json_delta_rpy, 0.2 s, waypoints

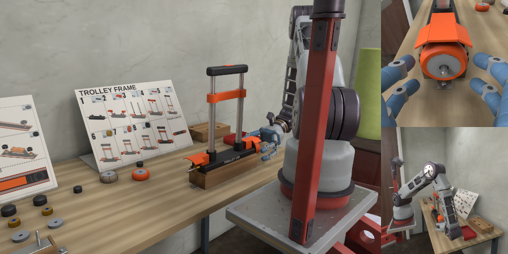R 607 -164 45, 0 94 -34, 100 0 0, 71, tips 18 -44 147, 18 44 147, -18 42 147, -18 -43 146. Base. Camera 14 660 426, 72 -63 -28, -66 -75 0

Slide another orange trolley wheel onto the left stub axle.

{"arm": {"position": {"x": -0.1, "y": -14.1, "z": 0.0}, "grip": 0.56, "thumb": {"thumb_x": 0.0, "thumb_y": -0.5, "thumb_z": -0.1}, "index": {"index_x": 0.0, "index_y": 0.2, "index_z": -0.1}, "middle": {"middle_x": 0.0, "middle_y": -0.2, "middle_z": -0.2}, "ring": {"ring_x": 0.0, "ring_y": -0.4, "ring_z": 0.0}}, "base": {"forward": 0.1, "left": 0.0, "turn_left": 0.0}}
